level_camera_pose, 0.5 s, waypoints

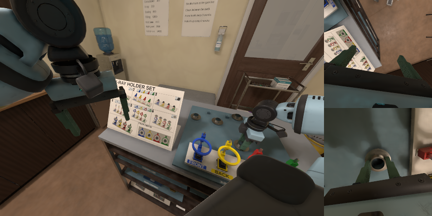R 402 462 331, 0 100 -1, -39 -1 -92, 38. L -154 196 206, 0 100 0, -89 0 -45, 110. Base. Camera 1357, 0 59 81, 100 0 0
R600616333500600499461499408038 L462549302500600500411500455110 B500500500

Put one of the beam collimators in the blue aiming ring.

R596602334499600499472499404029
